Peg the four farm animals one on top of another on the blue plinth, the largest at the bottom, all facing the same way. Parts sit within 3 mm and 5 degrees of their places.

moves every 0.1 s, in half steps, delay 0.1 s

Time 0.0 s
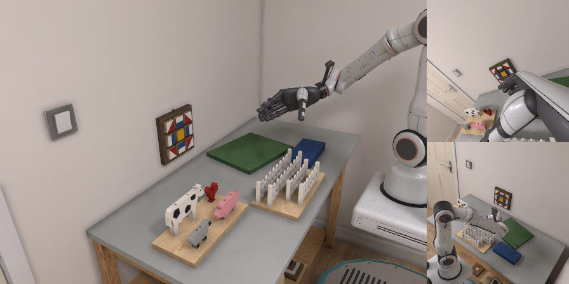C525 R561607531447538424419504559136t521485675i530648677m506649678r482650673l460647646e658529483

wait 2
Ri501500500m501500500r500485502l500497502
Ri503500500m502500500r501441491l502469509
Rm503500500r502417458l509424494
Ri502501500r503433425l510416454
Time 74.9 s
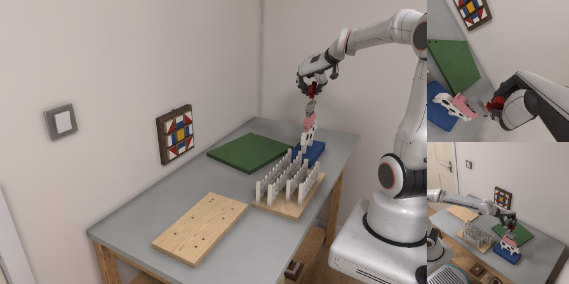C525 R604601580528583548417496555011t522552675i534584677m509585677r486561579l468560572e628529433

R498510501
R498510501
R497508499
R499508498
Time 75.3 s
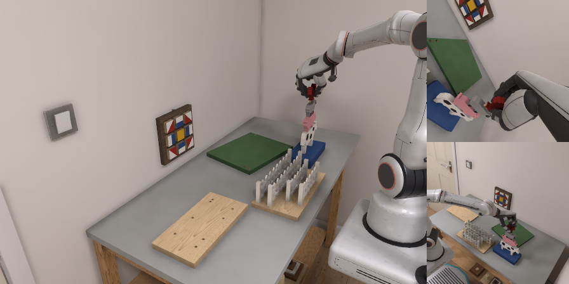C525 R603603580529583548417497556011t522552675i534584677m509585677r486561579l468560572e628529434

R499508498
R500510500
R500510500
R501510497
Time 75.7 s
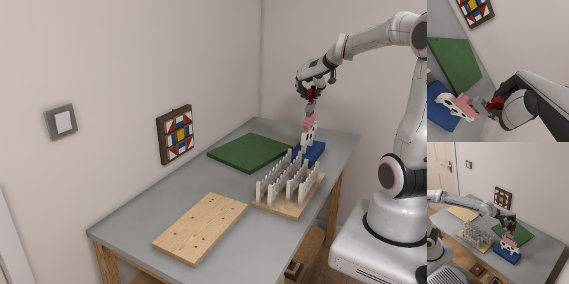C525 R603605581529583548417497556011t522552675i534584677m509585677r486561579l468560572e628529435

R501508497
R500506500
R500506500
R499506498
hold
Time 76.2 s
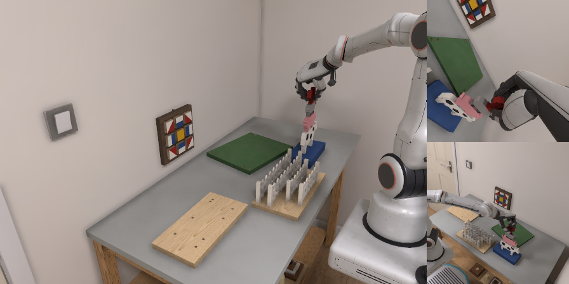C525 R604606581529583548417496556011t522552675i534584677m509585677r486561579l468560572e628529435

hold
R500504500t504524491i497485495m499487495
R500502500t501508497i499495498m500496498
Rt500499500i500501500m500501500
Rt500499500i500501500m500501500
Rt500499500i500502500m500502500
Rt500499500i500502500m500502500
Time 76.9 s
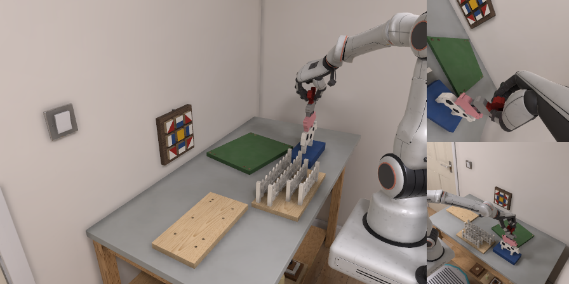C525 R603606581529583548417497556016t522549675i534586677m509587677r486561579l468560572e628529435

Rt500494500i500506500m500506500r500499502l500499502
Rt500487501i500510501m500510501r500500505
Rm500508501r500499506l501498505
Rt500493501r500499504l502497508
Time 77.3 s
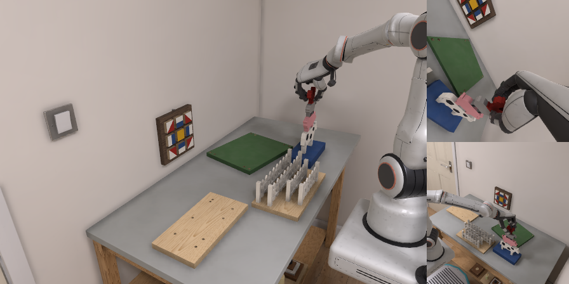C525 R604607581529583548417497556034t521540676i534594678m509595677r486561583l468559574e628529435

R499496498r500496506l501499505
R499490498i500501500r500498506l500501504
R499478498r500498505l500500502
R502466499r500500503l500500502
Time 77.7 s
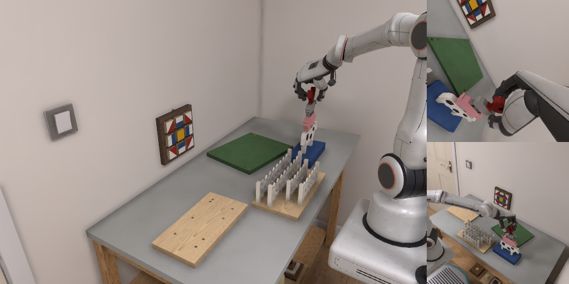C525 R603605580529583548417497556040t521535676i534597678m509597678r486557591l469557581e628529434

R501454496500498500500r500500503l501499502
R503440491500494500500r500500502
R507436477500488500500l501499501
R513440460500482500500l501499501
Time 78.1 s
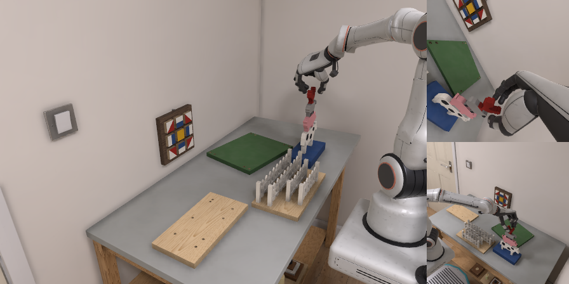C525 R604593578526583549414497551040t521535676i534597678m509597678r486557594l470556584e628529431

R518452442500476500500
R522468424500470500500
R524486417498468501500
R522500424498472501500
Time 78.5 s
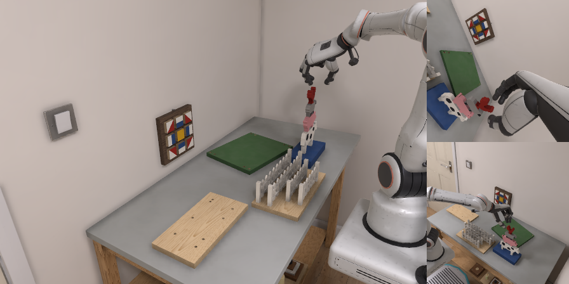C525 R607585565517582554406496535040t521536676i534597678m509597678r486557594l470555585e627530418

R518508442497478499500
R513510460496484499500
R506508479496490499500
R504506492
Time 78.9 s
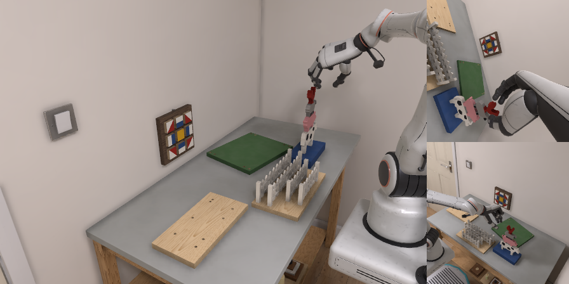C525 R610586554508582557402496519040t521536676i534597678m509597678r486557594l470555585e625531413

hold
hold
hold
hold
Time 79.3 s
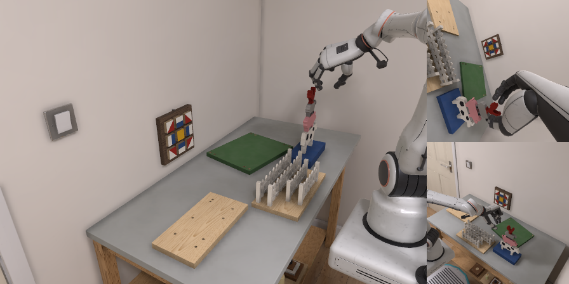C525 R610587554508583556402497519040t521536676i534597678m509597678r486557594l470555585e625531414

hold
R500502500
hold
hold
hold
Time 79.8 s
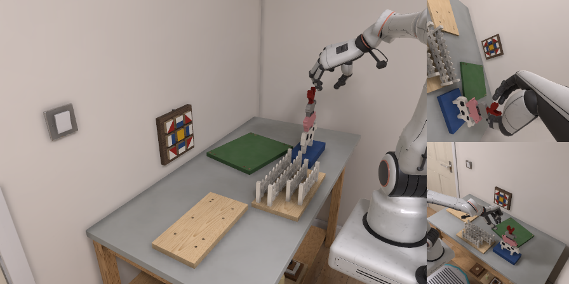C525 R610587554508583556402497519040t521536676i534597678m509597678r486557594l470555585e625531414

hold
hold
hold
hold
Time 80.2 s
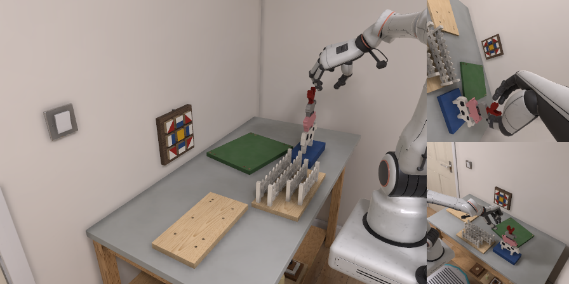C525 R610587554508583556402497519040t521536676i534597678m509597678r486557594l470555585e625531414

hold
hold
hold
hold
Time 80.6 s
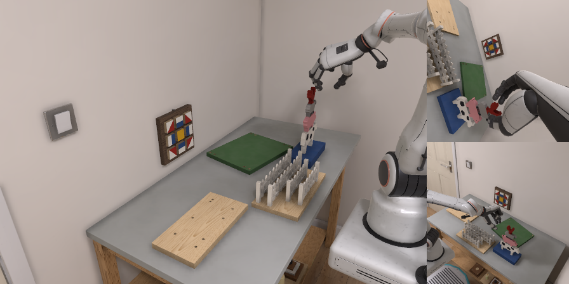C525 R610587554508583556402497519040t521536676i534597678m509597678r486557594l470555585e625531414

done
